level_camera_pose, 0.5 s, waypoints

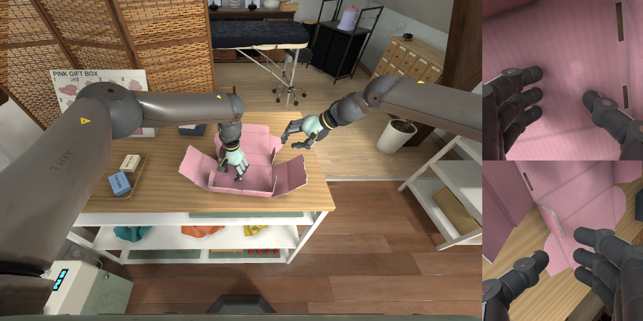R 183 479 518, -51 81 30, -74 -59 33, 24, tips 0 -23 144, 23 20 146, 0 18 147, -23 19 147. L -35 607 473, 0 100 0, -89 0 45, 39, tips 0 29 145, 23 -28 147, 0 -27 147, -23 -28 147. Base. Head 0 49. Camera 1488, 0 75 66, 100 0 0
R546620380449581530426441533024t500500500i500500500m500500500r500500500 L491652368500600500411500545039t500500500i500500500m500500500r500500500 B500500500 E500500

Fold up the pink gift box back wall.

R539626394480595525416470545008t500507500i500493500m500491500r500491500 L491655368499600500411499545048t500503501i500498501m500493501r500494502 E505497
